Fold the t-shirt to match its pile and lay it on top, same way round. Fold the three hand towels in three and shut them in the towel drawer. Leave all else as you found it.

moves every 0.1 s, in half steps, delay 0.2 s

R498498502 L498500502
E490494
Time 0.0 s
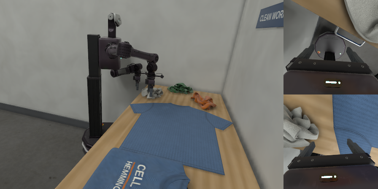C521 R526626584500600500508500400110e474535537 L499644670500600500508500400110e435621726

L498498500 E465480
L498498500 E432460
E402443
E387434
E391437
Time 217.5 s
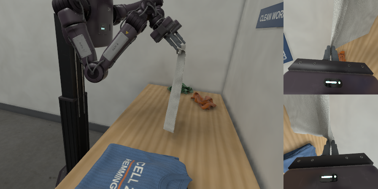C521 R543519448571567477564426479005e449551450 L562519507571567477436574520004e515454594

hold
hold
R509498495 L510498497
R522498491499500498500 L523498493499500498500
R536500489 L534500487
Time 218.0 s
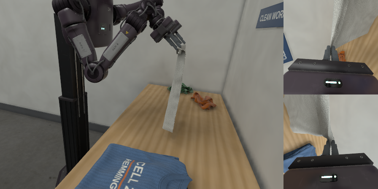C521 R543519448571567477564426479005e449551450 L562519507571567477436574520004e515454594

R542502487499500498500 L541500485499500496500
R543500485499500496500 L543502485
R543500485 L542502487499500496500
R541502485499500496500 L540502488499500496500
R541502485 L542502487499500496500e508504479
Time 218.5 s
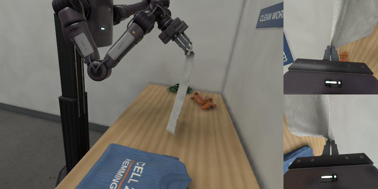C521 R553519445571566477563425480005e454548447 L572519504571566477437575520004e517456592

R541502485501498496500 L541502485499500496500
R543504484 L541502485499500496500
R541506485499500498500 L541506485
R541506485 L541506485
R541508485 L541508485
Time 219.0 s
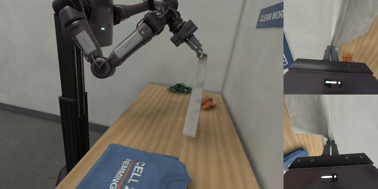C521 R566521441573565477562424480005e459543443 L585521500573564477439577519004e519458587

R540510488 L540510488
R540512486 L540512488
R540514486 L540512486e508510466
R536514489 L538512486
R532512488 L532512490
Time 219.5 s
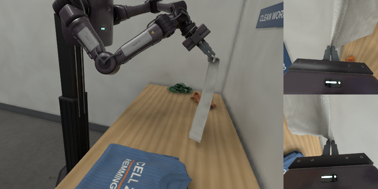C521 R579524437573565477562424480005e465538438 L598524496573564477439577520004e521462581

R526510490 L525510492
R517506495499500498500 L517506495
R506500498 L506502498
R498498501
L496498501
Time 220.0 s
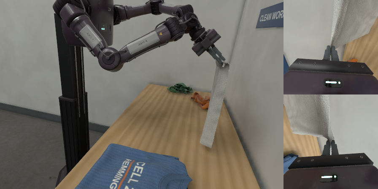C521 R588528434573564477561423480005e468533436 L607528493573564477439577519004e523464575

hold
L498498501
hold
R498498501
R499498503 L498496501
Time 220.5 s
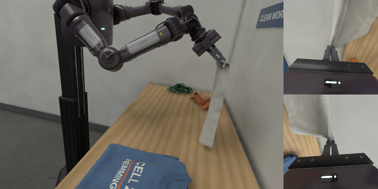C521 R588528434573564477561423480005e468533436 L607528493573564477439577519004e523464575

hold
hold
hold
hold
R485508505500500500500 L485508505500500500500
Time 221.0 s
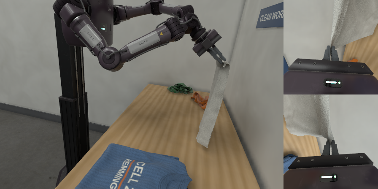C521 R589528434573564477561423480005e468533436 L607528493573564477439577519004e523464575

R469520509501500502500 L472520511501500502500
R457530511501500504500 L459532515501500502500
R450536513501500504500 L450536515501500504500
R448538516501500504500 L449540518503500503500e501508510
R450540515501500504500 L450540515503500503500
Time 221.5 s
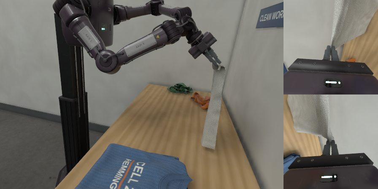C521 R584532435572566477562424480005e464537436 L602532494572565477438576520004e523465578

R450542513501500504500 L450542515501500504500
R450542513501500504500 L450544515501500504500
R452540515501500504500 L453542517501500504500
R452540515501500504500 L450540515501500504500
R450542515501500504500 L448542516501500504500e503514503
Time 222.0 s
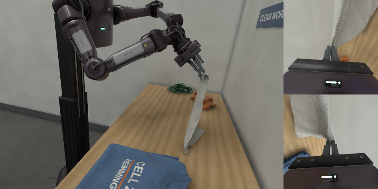C521 R570544439570568478565427479005e452545435 L589544499570568478435573521004e523468583

R450542515501500504500 L450542515501500504500e501510504
R450540513501500504500 L452540515501500504500
R450542515501500504500 L452542515501500504500
R452544515501500504500 L452542515501500504500
R454542514501500504500 L453542517501500504500
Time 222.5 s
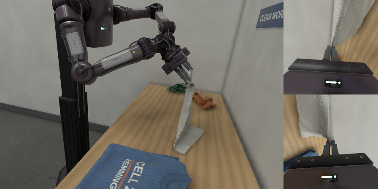C521 R557556444567571479568430479005e439550433 L576556503567571479432570522004e523472586

R452542515501500504500 L451544517501500504500
R452542515501500504500 L452544515501500504500e505516494
R452544515502500506500 L452544515503500503500
R452544515 L454542514503500503500
R454544514501500504500 L452544515502500506500
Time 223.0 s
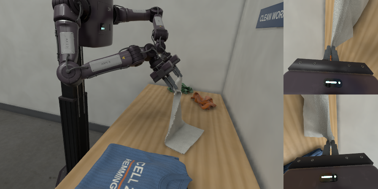C521 R544568448565573479570432478005e427550426 L563568507564574479430568522004e523477587

R454546514501500504500 L452544515
R455544516501500504500 L455546516501500504500e503522495
R454546514502500506500 L457546516501500504500e504520492
R454546514 L454546514502500506500e501522491
R453546517501500504500e483488484 L454546514e499536503
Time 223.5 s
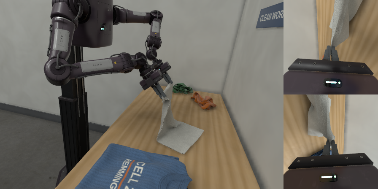C521 R532581452562576480572435477005e419545418 L551581511562576481427565523004e523483587

R454546514501500504500e486490490 L454546514501500504500e495544510
R455546516502500506500e491490486 L455546516501500504500
R457544516e496488487 L455544516501500504500
R455546516501500504500e495492491 L454544514501500504500e494532502
R452546515501500504500 L454546514502500506500e490542509
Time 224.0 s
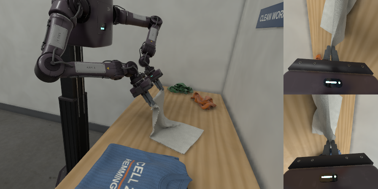C521 R519594455559579481575438476005e415540412 L538594515559579482425562524004e523492587

R452544515501500504500 L455546516
R453544519502500506500 L455542516501500504500
R451544517502500506500 L453542517501500504500
R451542517501500504500 L451544517502500506500
R450542515501500504500 L450542515502500506500
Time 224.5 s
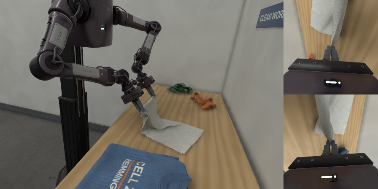C521 R507607459556581482577441475005e414538409 L526606519556581483423559525004e522501586

R451542517502500506500 L452542515
R451542517 L452542515501500504500
R451540517501500504500 L451542517502500506500
R451542517502500506500 L451542517502500506500
R451542517502500506500 L450542515502500506500e494524468
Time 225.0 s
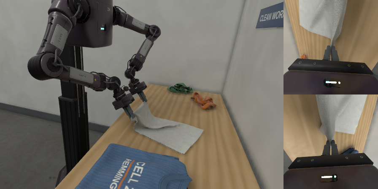C521 R494619463553583483579445475005e412539411 L513619523553583484421556525004e521508581

R450540515501500504500 L450540515e492526469
R452536515501500504500 L453538517501500504500e488530483
R457532515501500504500 L457534515502500506500e484534503
R464526513501500504500 L464526513e483530514
R474520510 L476520510e486522515
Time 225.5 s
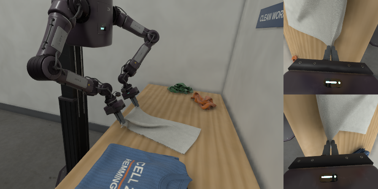C521 R481630467549586484582448474005e410542414 L500630527550585485419552526004e518516573

R487510504 L487510506e492512509
R494502502 L494502502
L498498501501500502500
hold
hold
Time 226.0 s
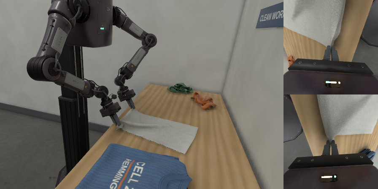C521 R475635469548586485582450474005e408543416 L494635529548586485418550526004e515521575

hold
hold
L497502503
hold
hold
hold
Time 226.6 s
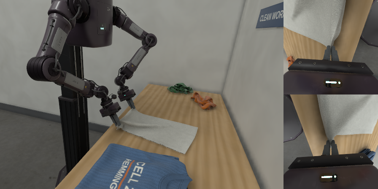C521 R475635469548586485582450474005e408543416 L494635529548587485417550526004e515521576

R494506502502500508500
R490514503504500513500
R486516502505500515500
R486514502505498515500
R488514502505498515500
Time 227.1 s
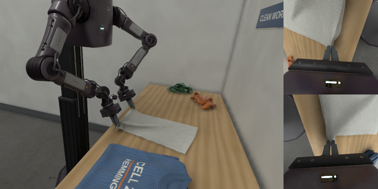C521 R474637470542590486585455473005e408543415 L494635529548587485417550526004e515521576

R488514502505500515500
R490508501
hold
hold
hold
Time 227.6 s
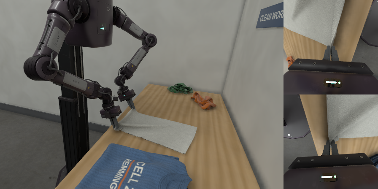C521 R472640470533594490590466472005e405543416 L494635529548587485417550526004e515521576

R497500499500500500539
hold
hold
hold
hold
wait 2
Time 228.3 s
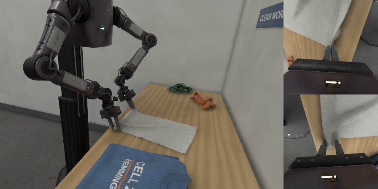C521 R472640469533594490590466472034e405542416 L494635529548587486417550526004e515521576

hold
hold
R490494503501500504500
R482490503503500510500
R478486505504500513500
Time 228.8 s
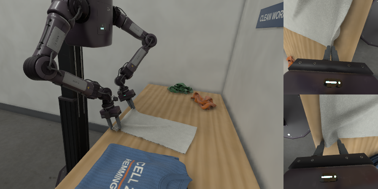C521 R472640470533594490590466472044e405542416 L494635529548587486417550526004e515521576

R482480503505502515500
R489476504505500517500
R493476504505500517500
R495474506505500517500
R497472505506500519500
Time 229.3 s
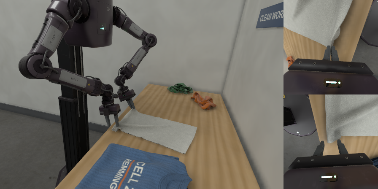C521 R468636470520598494593479470044e399542417 L494635529548587486417550526004e515521576

R497472503503500518500
R495472504503500516500
R497476505504500513500
R499484504503500510500
R499492503
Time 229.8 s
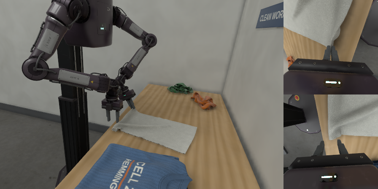C521 R467628471504600498595495470044e391548433 L494635529548587486417550526004e515521576

R498498501501500502500
hold
hold
R503508503500500500492
R510518505
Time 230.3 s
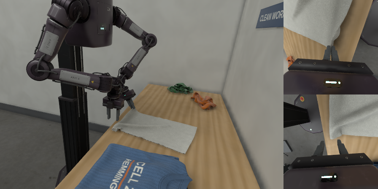C521 R467626471500600500595500470044e389551443 L494635529548587486417550526004e515521576

R513526507
R513532507
R510536505499500498500
R507534502
R502532499
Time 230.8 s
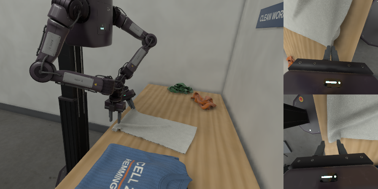C521 R470632473499600500595501470035e394552440 L494635529548587486417550526004e515521576

R498532501
R498526501
R500518500
R500508500
hold
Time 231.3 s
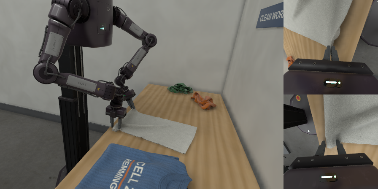C521 R471641473500600500595500470036e399552435 L494635529548587486417550526004e515521576

hold
hold
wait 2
R498504501
hold
hold
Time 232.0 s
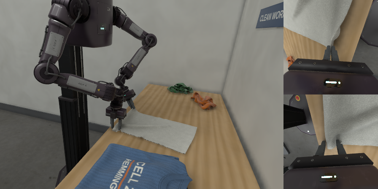C521 R471642473500600500595500470036e400552435 L494635529548587486417550526004e515521576

R497504499
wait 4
R498504501500500500497
hold
hold
R496504499501500502497
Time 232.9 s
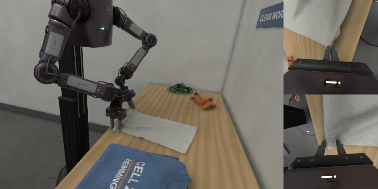C521 R471642473501600500595499470036e400552434 L494635529548587486417550526004e515521576

hold
R496504501499500503497
hold
R496504501500500500497
hold
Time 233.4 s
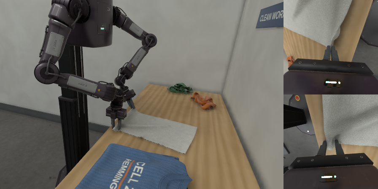C521 R471642473500600499595500470027e400552435 L494635529548587486417550526004e515521576

R496506499501500502497
hold
R494504502501500502497
hold
R494506500500500500497
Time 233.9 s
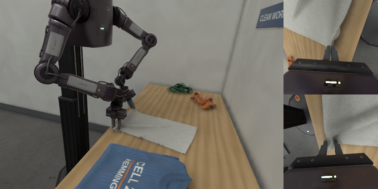C521 R471642473500600500595500469020e400552435 L494635529548587485417550526004e515521576

hold
R496506499501500502497
hold
R494504502499500503497
hold
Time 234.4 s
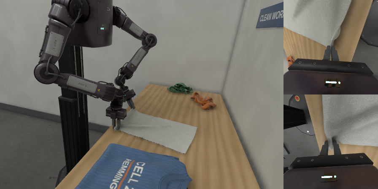C521 R471642473501600500595499469016e400552434 L494635529548587486417550526004e515521576

R496506501
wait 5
R496504501
hold
hold
hold
hold
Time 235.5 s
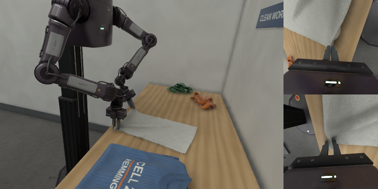C521 R471642473500600499595500469014e400552435 L494635529548587486417550526004e515521576

R496506501
hold
hold
hold
R496504499
hold
hold
R496504501500500500494
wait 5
R496504499500500500496
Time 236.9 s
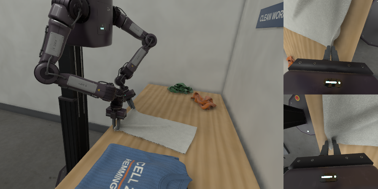C521 R471642473500600500595499469014e400552435 L494635529548587486417550526004e515521576

hold
hold
R496490501499500498500 L498492501501500502500
R496472499499500496496 L497482499
R496458499498500492500 L496476499501500504500
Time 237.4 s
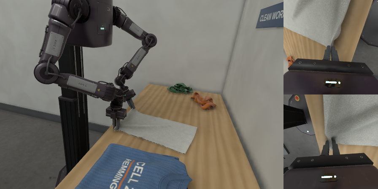C521 R471642473501600500595499469010e400552434 L494635529548587486417550526004e515521576

R496450499497498490500 L494472502500500506500
R494454500497498490500 L494474502500500506500
R494462500496500489497 L494478500502500506500
R491470499495500489500 L494484500502502506500
R489478499496500489497 L492488502502500506500
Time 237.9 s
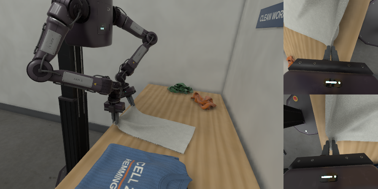C521 R470632472508600498595492470008e395548429 L494629529544589486415547526004e516518582

R485488500495500485500 L486494502502500508500
R480496502495500483500 L478498505503500510500
R473498500495500483500 L471500509503500510500
R468500499494500481500 L464500511503500510500
R471500501495500485500 L466500511502500508500
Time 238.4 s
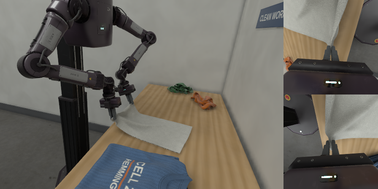C521 R467627472520598493593479471007e400539414 L491626529538592487413540528004e514518588

R477500499496500489500 L473500508502500506500
R485500500 L485500505
R494500500
hold
hold
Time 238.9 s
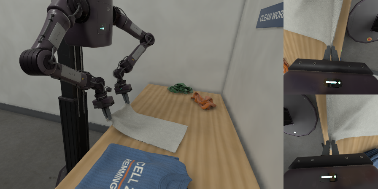C521 R461627472532594490590467472007e409535407 L483626531533594489411535529004e512521591

hold
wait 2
R504496499501502502500 L506492500501500504500
R511490496502502506500 L517486495502502508500
R517488495503502510500 L525482492505504511500
R521488493504504511500 L531480491506504513500
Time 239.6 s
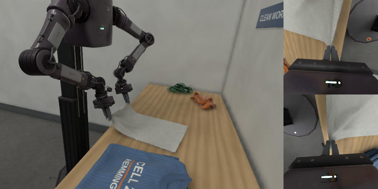C521 R462626472530595490590468471007e408535407 L485625530531594489410533529004e512521592

R523486493504506511500 L532480490506504513500
R522488491504506511500 L532484490506504513500
R522492489504504511500 L532486490506504513500
R522494489504504513500 L532490488504504513500e516488483
R524498488504504513500 L532494488504504513500
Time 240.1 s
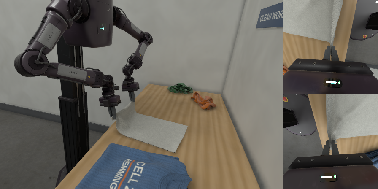C521 R468623470520598493592479466007e399538412 L494620527519598493408521534004e509521598

R523500487504504513500 L536498487506504513500
R527500485504504513500 L535502485506504513500
R527504485504504513500 L535502485506504513500
R527506485504504513500 L535504485506502513500
R527506485504504513500 L535506485506502513500
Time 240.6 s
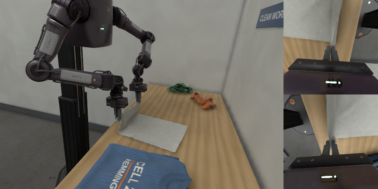C521 R476623466507600497592492462007e392551437 L503620523507600497408508538004e513519593

R526506488504504513500 L535508485506504513500
R524506488504504513500 L533508486506504513500
R524508488504502511500 L529510487506502513500
R522510489504502511500 L527510487505502511500
R519512488504502511500 L527514487505502509500
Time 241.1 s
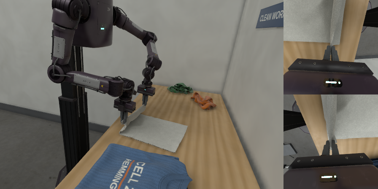C521 R483625463495600503591506459007e403558460 L513622519494600502409494541004e516518584

R520514490503500510500 L526518488505500509500
R520518490502500508500 L524522488505500509500
R518520490502500508500 L524526488505500509500
R515524489502500508497 L524530490504500507500
R516526491503500510500 L522534491504500507500
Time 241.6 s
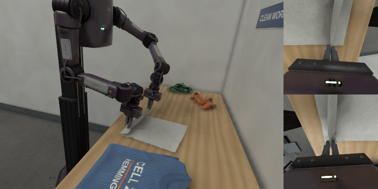C521 R489630460485599506590516459007e415559465 L521627515485599507410483541004e516520573

R514526491503500510500 L519534492504500507500
R512524492504502507500e542494474 L515532493504500507500
R509520495 L511526495504500505500
R505514494501500504500 L508518498503500503500
L503508501
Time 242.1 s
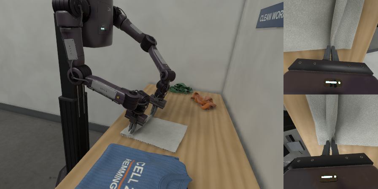C521 R494637458478597510588524459006e426559460 L527637512477597510412475540004e513524557

R498500501
hold
hold
R489486505 L496492501
R482474510 L494488502500502500500
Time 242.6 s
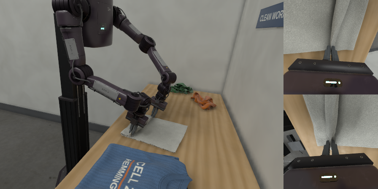C521 R495638458477597511588526459006e429558458 L528639512476596511412474540004e510525551

R477474513 L494488502
R476482516 L494492502
R477498513 L494496502
R482512510501498502500 L496502501
R489520505 L498506501500500500500
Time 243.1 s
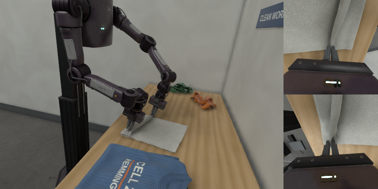C521 R490634461477597510588525459006e424559464 L527637512476597511412474541004e511525553

R492522502 L498506501
R494514500
hold
hold
R496500501500500500524 L497498505500500500526
